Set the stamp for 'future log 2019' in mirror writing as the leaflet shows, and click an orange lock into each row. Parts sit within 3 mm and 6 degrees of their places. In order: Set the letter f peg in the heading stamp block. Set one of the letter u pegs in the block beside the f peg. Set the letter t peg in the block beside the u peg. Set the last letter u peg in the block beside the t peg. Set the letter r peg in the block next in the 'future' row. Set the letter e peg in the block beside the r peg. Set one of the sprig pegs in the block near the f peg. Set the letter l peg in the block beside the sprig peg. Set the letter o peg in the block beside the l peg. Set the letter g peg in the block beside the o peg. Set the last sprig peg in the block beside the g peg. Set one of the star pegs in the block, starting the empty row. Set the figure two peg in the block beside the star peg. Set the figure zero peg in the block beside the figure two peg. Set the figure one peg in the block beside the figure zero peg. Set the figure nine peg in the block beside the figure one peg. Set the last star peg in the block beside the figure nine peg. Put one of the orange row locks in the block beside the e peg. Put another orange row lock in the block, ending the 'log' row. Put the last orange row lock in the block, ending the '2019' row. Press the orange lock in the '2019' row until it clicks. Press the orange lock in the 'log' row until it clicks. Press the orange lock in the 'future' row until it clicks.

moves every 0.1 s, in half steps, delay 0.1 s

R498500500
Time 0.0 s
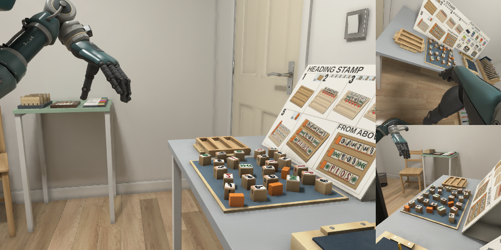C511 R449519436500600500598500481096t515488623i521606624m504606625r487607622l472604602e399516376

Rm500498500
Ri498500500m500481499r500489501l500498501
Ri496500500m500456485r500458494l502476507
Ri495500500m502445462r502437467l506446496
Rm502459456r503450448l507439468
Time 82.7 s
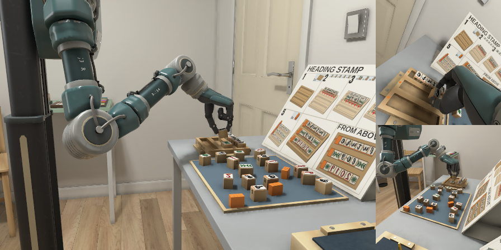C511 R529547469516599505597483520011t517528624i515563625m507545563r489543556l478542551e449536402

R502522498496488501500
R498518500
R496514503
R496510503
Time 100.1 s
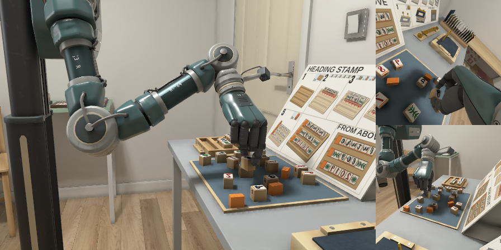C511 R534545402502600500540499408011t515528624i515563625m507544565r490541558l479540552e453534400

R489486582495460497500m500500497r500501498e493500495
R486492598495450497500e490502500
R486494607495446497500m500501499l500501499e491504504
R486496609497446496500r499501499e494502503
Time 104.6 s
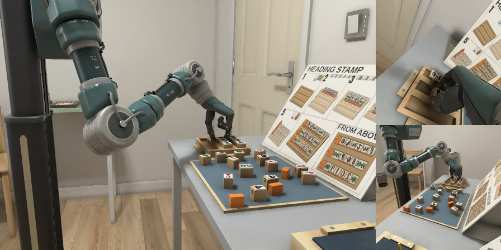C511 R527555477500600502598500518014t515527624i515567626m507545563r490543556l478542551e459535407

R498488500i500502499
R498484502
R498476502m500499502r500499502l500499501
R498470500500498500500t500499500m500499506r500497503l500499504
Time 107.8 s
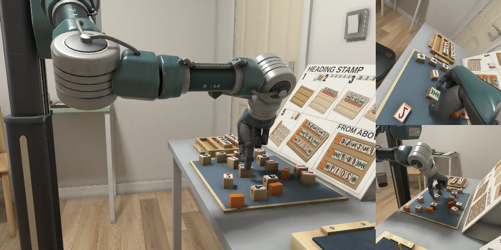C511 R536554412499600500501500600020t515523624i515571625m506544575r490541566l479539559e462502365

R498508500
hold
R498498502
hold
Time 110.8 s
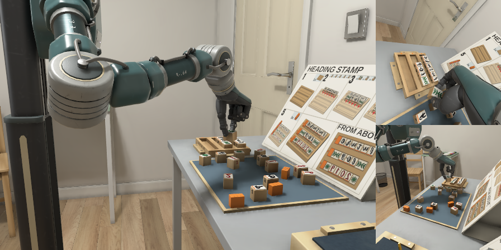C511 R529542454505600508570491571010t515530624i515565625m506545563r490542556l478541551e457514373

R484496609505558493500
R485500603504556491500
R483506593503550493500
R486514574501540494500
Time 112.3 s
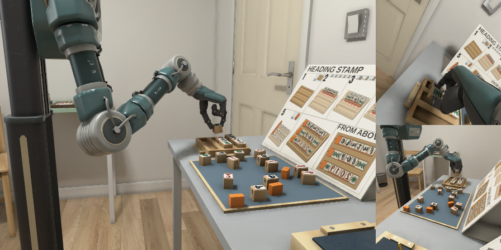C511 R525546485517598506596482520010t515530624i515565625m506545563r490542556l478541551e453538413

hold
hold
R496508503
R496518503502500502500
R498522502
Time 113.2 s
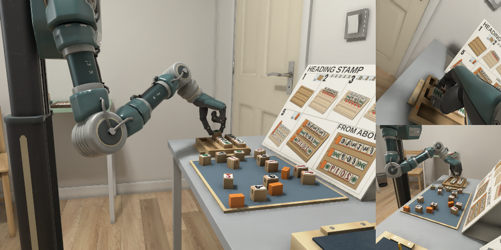C511 R525552485516598507597483519010t515530624i515565625m506545563r490542556l478541551e451538412

R494504499
R500504498498500509500
R506506499496500519500
R508508498496500523500
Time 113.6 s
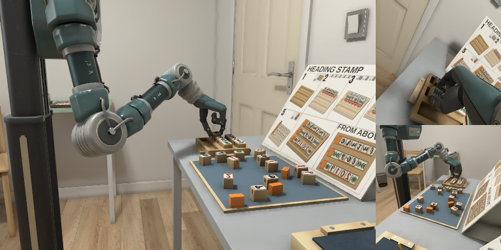C511 R526553484507600505598492520010t515530624i515565625m506545563r490542556l478541551e453538413

R507508497496500521500
R504506497
R500504498499500504500
R498502498
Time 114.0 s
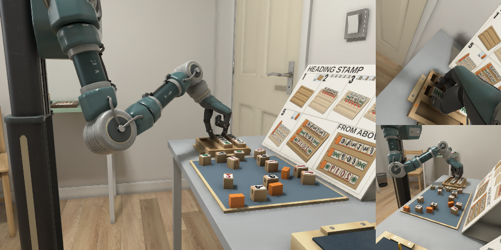C511 R526555483499600504598500520010t515530624i515565625m506545563r490542556l478541551e456538415

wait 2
Rt502515495i503484495
R496500501t501505499i501495499
Rt500499500i500501500
Rt500499500
Rt500498500i500501500
Rt500498500i500502500
Rt500498500
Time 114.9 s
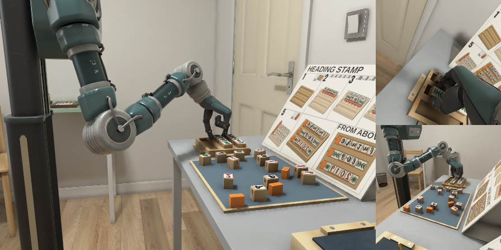C511 R526555483499600504598500520014t515527624i515569625m506545563r490542556l478541551e456538415

hold
R496496503
R498492502
R498486502
R498482500t500499500m500500501r500500501l500500501
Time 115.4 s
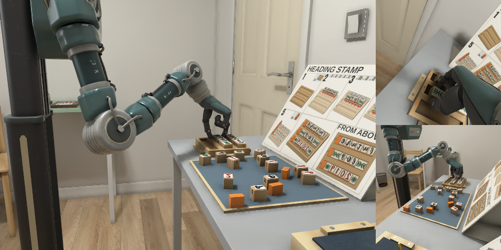C511 R526554483499600504598500520016t515526624i515569625m506545563r490542556l478541551e456538415

R498478500t500498500i500499500m500499505r500500503l500499503
R498472500m500498507r500499504l501497504
R499470494m500499508r500498507l501498505
R503474485500502500500i500501500m500500505
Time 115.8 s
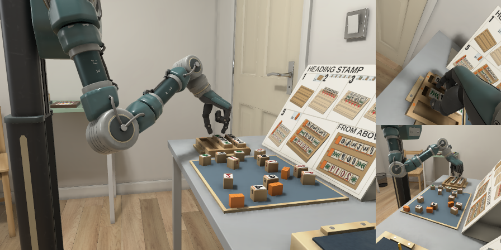C511 R526549483499600504598500520016t515525624i515569625m506543569r490542560l479539554e458537416

R508480468498504500500i500501500m500501503r499500503l500499503e512492477
R511484453498504500500i499500500m500500502r500500502l500500502
R515492432498506500500i500499500m500500502r500500502
R519498419500506500500l500500501
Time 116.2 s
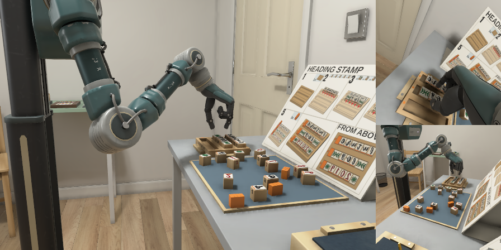C511 R528545475499600503598500517017t515525624i515570625m506543573r490540565l479538558e459535409

R520498413500506500500l500500501
R520500413498506500500
R521504419498508498500
R518508427498506498500
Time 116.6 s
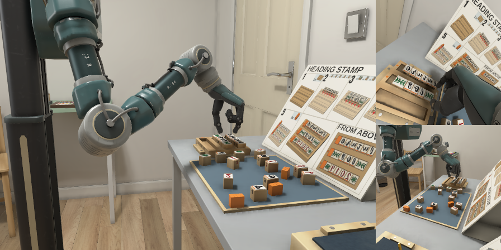C511 R533545456499600503599500512017t515525624i515570625m506543574r490540566l478539559e455532397

R513512440498504500500
R509514453498504500500
R506512470
R503508483500502500500
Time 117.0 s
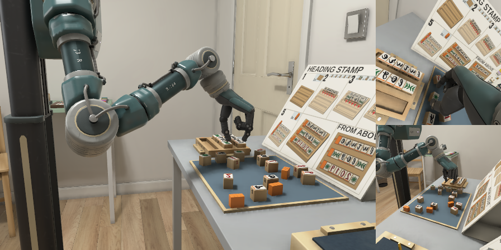C511 R536548443500600502600500509017t515525624i515570625m506543574r490540566l478539559e452530391

R500504492
hold
hold
R498498502
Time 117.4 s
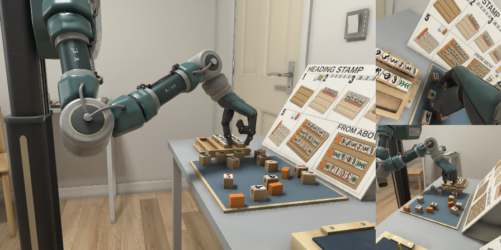C511 R537548442499600502600500508017t515525624i515570625m506543574r490540566l478539559e451530390

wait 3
R498498502
hold
hold
R496508503500500498500t501498500i500501500
R496520501
R496526501
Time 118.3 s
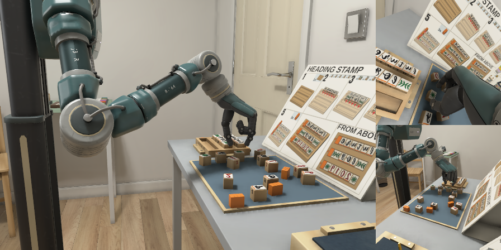C511 R537550442500600502600500508019t515523624i515570626m506543574r490540566l478539559e450530390

R498526500
R498520502
R498514502
R498508502
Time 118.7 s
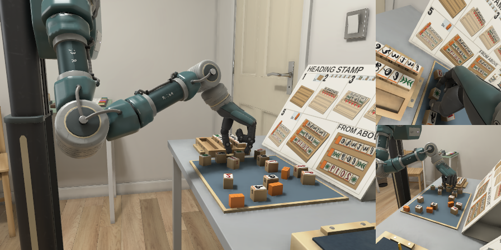C511 R537555442500600502600500508019t515523624i515571626m506543574r490540566l478539559e448531390

hold
hold
R498498500
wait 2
Rt500504500i500495500
hold
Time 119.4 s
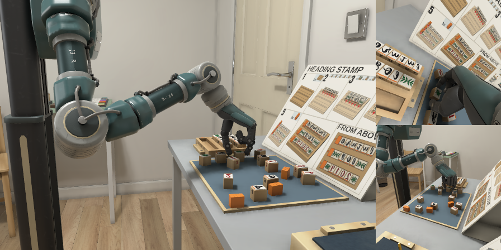C511 R537555442500600502600500508018t515523624i515570626m506543574r490540566l478539559e448531390

Rt500504500i500495500
Rt499503500i500494500
Rt499503500i500494500
Rt500502500i500496499
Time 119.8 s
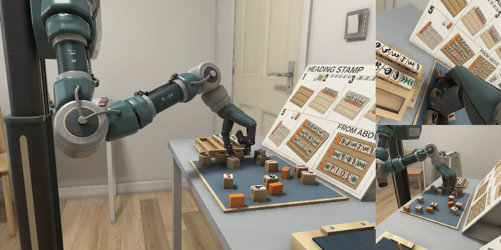C511 R537555442500600502600500508013t515526624i515565626m506543574r490540566l478539559e448531390

Rt501511497i501489496m500500498r500500498l501501499
Rt502519494i503482493m500500497r500500497l501501497
R498496502t502522493i503481493m500500497
R498488502t502522493i503480493m500500497r500500497l501500497
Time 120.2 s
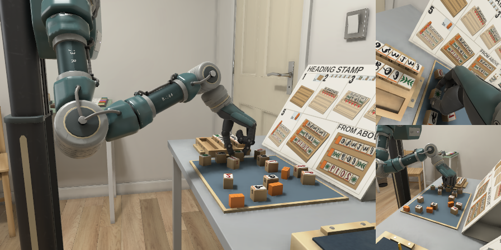C511 R537555442500600502600500508010t515528624i515563625m506543571r490540563l479540557e448531390

R498474502m500500497r500500497
R498462500m500500497l500500498
R493458505500500498500m500500497r500500497l500500498
R485460515499498496500
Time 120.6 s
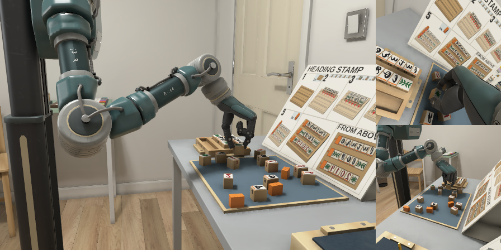C511 R536549442501600502600499508010t515528624i515563625m506544568r490540560l479540554e451530390

R468470533500494492500m500500497r500501497l500501498
R449480551501490485500
R436492559503488483500m500500497
R438502559503488483500m500501498r499501499l500501499
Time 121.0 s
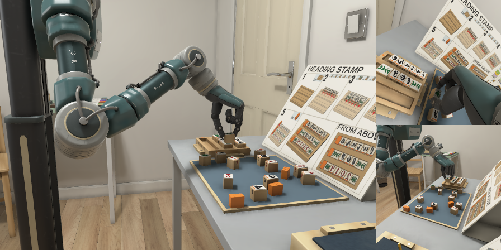C511 R526544453511599503598488516010t515528624i515563625m507544564r490541557l479541552e445532391

R450510548503490485500e456506502
R466510533502494491500
R481506518501496496500m500501499r500501499l500501499
hold
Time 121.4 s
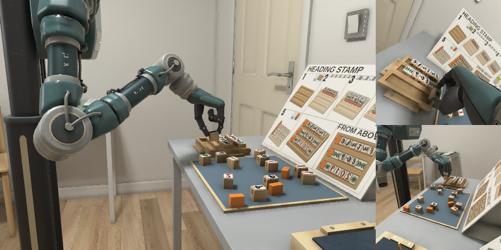C511 R520546459517598505596482520011t515528624i515563625m507545563r490542556l478542551e438533392

hold
R498500502
hold
R498506502500502500500
R502516502502504500500
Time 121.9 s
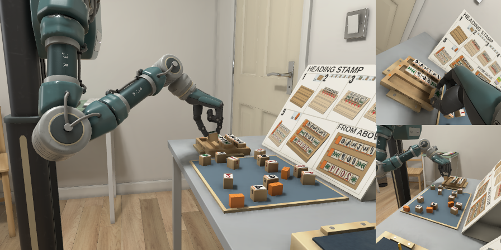C511 R520547459517598505597482519011t515528624i515563625m507545562r490543556l478542551e438533392

R502524502502504500500
R500522502
R498518500
R498512500
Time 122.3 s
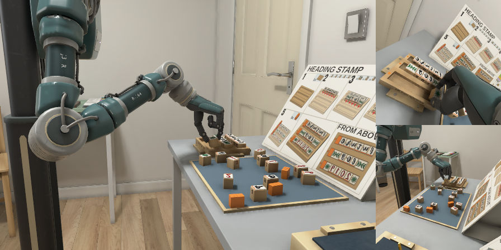C511 R520551459517598506597482517011t515528624i515563625m507545562r490543556l478542551e435534393

R496506501
R494504501
R496504501499500504500
R502506500497500515500
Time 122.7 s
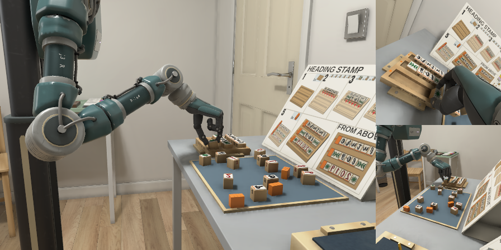C511 R520553459515599505597485517011t515529624i515564625m507545562r490543556l478542551e435534393

R506508501494500522500
R508510500494500522500
R504506501497500517500
R502504500
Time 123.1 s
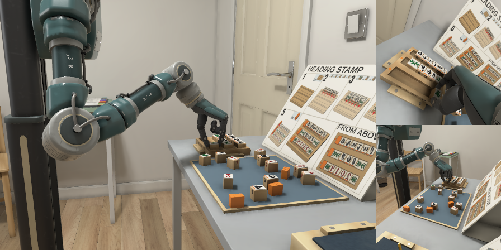C511 R521555459501600503598499518011t515528624i515564625m507545562r490543556l478542551e443534396

R500502500498500502500
hold
R498502500
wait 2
R496502501t501510497i502489497
R494502501t499500500i500499500
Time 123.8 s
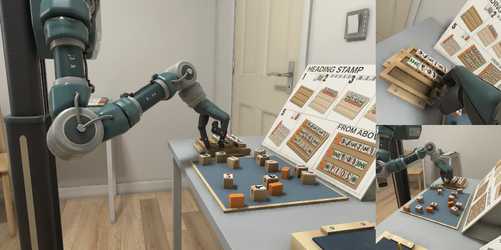C511 R521555458500600502598499518012t515528624i515564625m507545562r490543556l478542551e443534396

Rt500499500i500501500
R496500501t500499500i500501500
R496498501t500498500i500502500
R498494500t500497500i500502500
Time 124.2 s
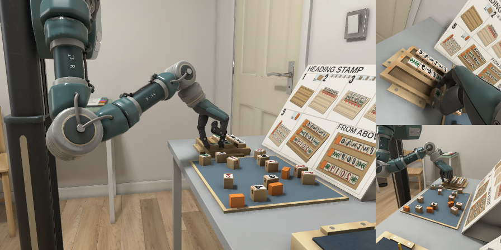C511 R521555458500600502598499518015t515526624i515567626m507545562r490543556l478542551e443534396

R498488500i500502500
R498484502t500499500
R498476502i500502499m500499505r500500503l500498503
R498470500m500499506r500499504l500499504
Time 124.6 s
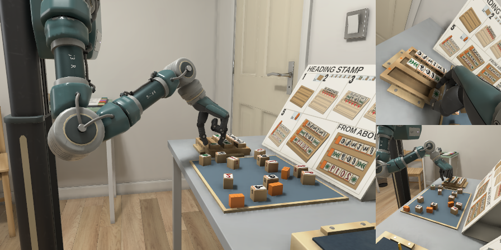C511 R521551458501600502598499518017t515524624i515569625m507545565r490542558l478541552e444534396

R499470496500506500500i500501500m500500506r500498507l501498505
R498474488500512500500m500500504r500499504l501499502
R499480474500524500500r500501503l501498503
R500486459500538500500m500500502r500500502l501499503
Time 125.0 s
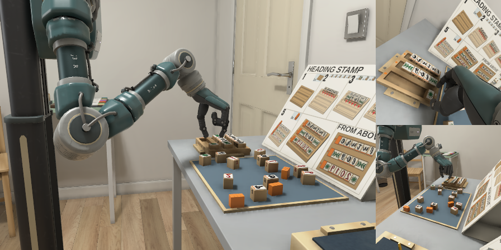C511 R521546455501600502600499508018t515524624i515570626m507544570r490541563l479539556e445535397

R501492443500552500500m500500502r500500502e487506509
R503496430498562500500l500500502
R502498424498568500500m499500502r500499501
R502498424498570500500r500499501
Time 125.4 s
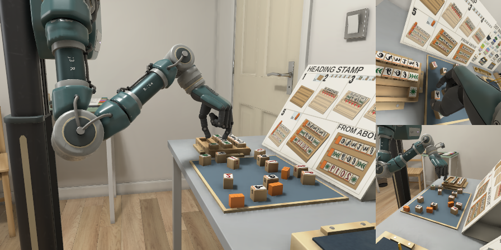C511 R522545438501600502591500459018t515524624i515570626m506544572r490541565l479539559e442537400

R502500424498568500500m500500502r500499501
R504500424498568500500
R504498424498568500500e516504521
R506496424498570500500m500500501e515510548
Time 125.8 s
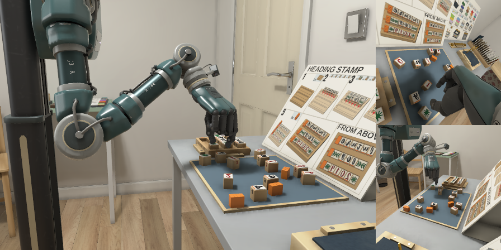C511 R523545424501600502565500424018t515524624i515570626m506544574r490540566l479539559e443538406

R506496424498570500500e512520595
R502500426498568500500e519518617
R501506431498564502500e529508596
R502510436498558500500e535498566
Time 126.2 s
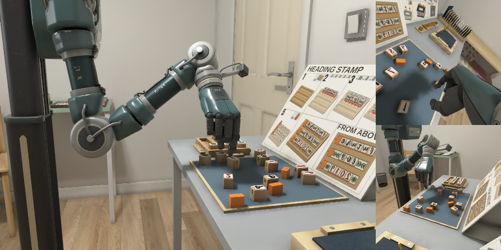C511 R524546406501600502515502401017t515524624i515570626m506544574r490540566l479539559e447541426

R502512447498548500500e532494541
R500514459498538500500e527494521
R501512471498526500500e518496509
R501508484498514500500
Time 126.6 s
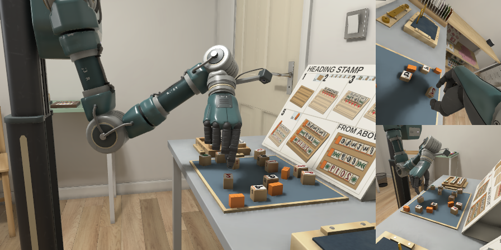C511 R524549397501600501490501400017t515524624i515570626m506544574r490540566l479539559e453540432

R499504494498506500500
hold
R498498502500500498500
hold
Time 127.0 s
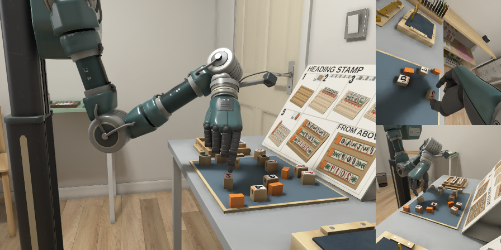C511 R524549397502600501489501401017t515524624i515570626m506544574r490540566l479539559e453540432

R498500500t500498501i500501500
R498508498
R496516499t500499500
R496522501
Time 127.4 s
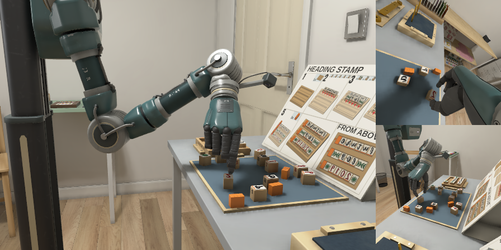C511 R524552397502600501489501401020t515523624i515571626m506544574r490540566l479539559e452540432

R498524500500500498500
R498520500
R498514502
R498508502
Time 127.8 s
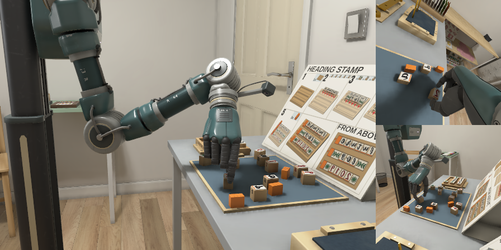C511 R524556396502600501489501401019t515523624i515571626m506544574r490540566l479539559e450541433

hold
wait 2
Rt500505500i500494500
hold
Ri500494500
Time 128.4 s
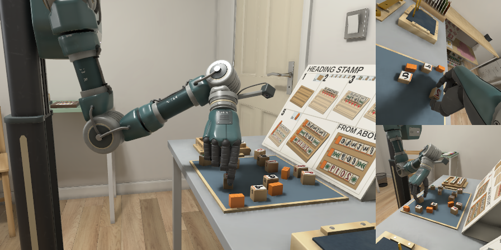C511 R524556396503600501489501401014t515526624i515567626m506544574r490540566l479539559e450541433

Rt500504500i500494500
Rt501503499i501494498
Rt501512497i502487496m500500497r500501498l500501498
Rt502520494i503481493r500500497l501500497
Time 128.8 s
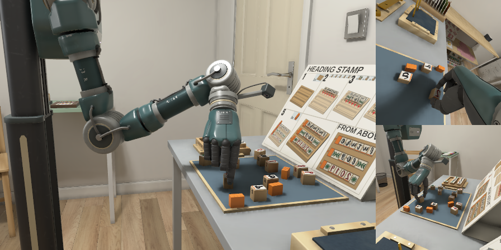C511 R524556397502600501489501401012t515527624i516564625m506544574r490540565l479539559e450541433

Rt502522493i503481493m500500497r500500497l501501497
R498494502t502522493i503480493m500500497r500500497l501501497
R498486502m500500497r500500497
R498474500m500500497r500500497l500500498
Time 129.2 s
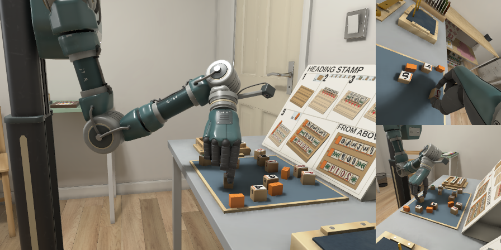C511 R524555397502600501489501401011t515528624i515563625m507544570r490540561l479540555e450541433

R498462500m500500497r500500497l500500498
R499458504500496500500
R498462513500492500500m500500497r500501497l500501498
R495470525498482500500
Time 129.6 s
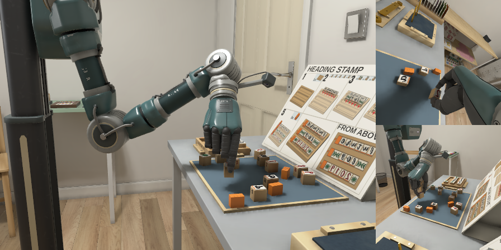C511 R524548397503600501491501400011t515528624i515564625m507544567r490540559l479540553e453540432

R493476540496468501500m500500497
R493484558496454501500r499501499l500501499
R492490575496442499500
R490494585495434497500
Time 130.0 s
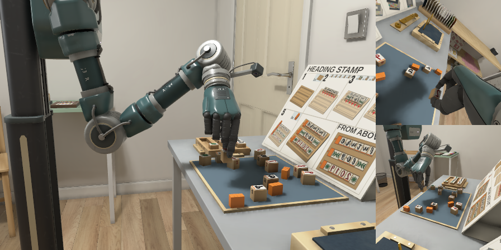C511 R523543409503600498524498403011t515528624i515564625m507544564r490542556l478542551e446542432

R490496587495430497500m500501499r500502499
R490496587495430497500
R490496587495432495500
R490496587497432494500e465500448
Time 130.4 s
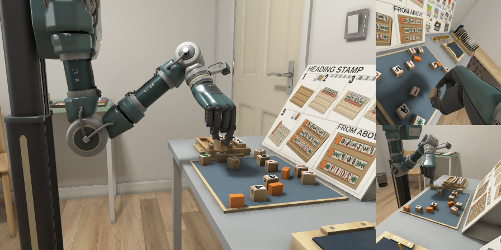C511 R522542425506600496564493423011t515528624i515564625m507545563r490543556l478542551e435543429

R490496587497432494500e488492407
R490498583499430494500e501486400
R490498583501430494500e500488427
R490500583501434494500e499490451
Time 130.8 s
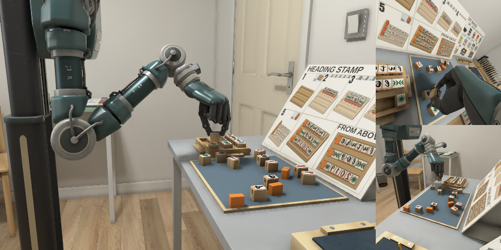C511 R520542444512599498593488465011t515528624i515564625m507545563r490543556l478542551e434541412

R491504579501438494500
R493512567501446496500
R496516552503456495500
R497516537504468497500
